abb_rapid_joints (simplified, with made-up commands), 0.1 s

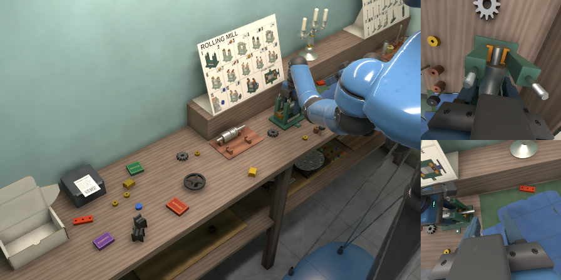R joints 19 0 134 13 -92 -14, 507 -310 176, 68 0 -73, 1 -100 0, 50. L joints -36 48 47 0 -95 126, 578 -144 61, 0 0 -100, 100 1 0, 54. Torso joints 696. Base. Camera -368 1095 1224, 57 -47 -67, -63 -78 1
T_ROB_R: MoveAbsJ [19.2,-0.2,134.0,13.2,-92.3,-14.0], v10, fine, tool0;
T_ROB_R: g_MoveTo 50.4;
T_ROB_L: MoveAbsJ [-36.0,48.0,46.9,-0.3,-94.9,126.3], v10, fine, tool0;
T_ROB_L: g_MoveTo 54.4;
Set_torso [695.6];
Set_base [0.0,0.0,0.0];

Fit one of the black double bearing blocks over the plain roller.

T_ROB_L: MoveAbsJ [-36.0,48.1,50.3,-0.3,-98.3,126.3], v150, fine, tool0;
Set_base [-0.1,-0.1,0.0];
